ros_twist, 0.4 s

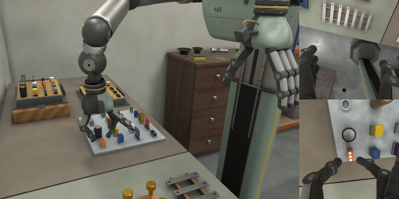R 608 -39 44, -6 1 -100, -99 15 6, 30, tips 0 -25 145, 23 101 131, 0 23 146, -23 101 131. L 399 313 272, 0 1 -100, 0 -100 -1, 126, tips 0 76 145, 23 -74 147, 0 -74 147, -23 -74 147. Base. Camera 860 598 433, -52 -77 -37, -84 55 3

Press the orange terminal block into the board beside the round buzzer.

right_twist: {linear: {x: -0.001, y: -0.006, z: 0.000}, angular: {x: 0.00, y: 0.00, z: 0.00}}
right_gripper: {position: 0.030}
right_thumb: {thumb_x: 0.000, thumb_y: 0.000, thumb_z: 0.000}
right_index: {index_x: 0.000, index_y: 0.000, index_z: 0.000}
right_middle: {middle_x: 0.000, middle_y: 0.000, middle_z: 0.000}
right_ring: {ring_x: 0.000, ring_y: 0.000, ring_z: 0.000}
left_twist: {linear: {x: 0.000, y: 0.000, z: 0.000}, angular: {x: 0.00, y: 0.00, z: 0.00}}
left_gripper: {position: 0.126}
left_thumb: {thumb_x: 0.000, thumb_y: 0.000, thumb_z: 0.000}
left_index: {index_x: 0.000, index_y: 0.000, index_z: 0.000}
left_middle: {middle_x: 0.000, middle_y: 0.000, middle_z: 0.000}
left_ring: {ring_x: 0.000, ring_y: 0.000, ring_z: 0.000}
cmd_vel: {linear: {x: 0.000, y: 0.000}, angular: {z: 0.000}}
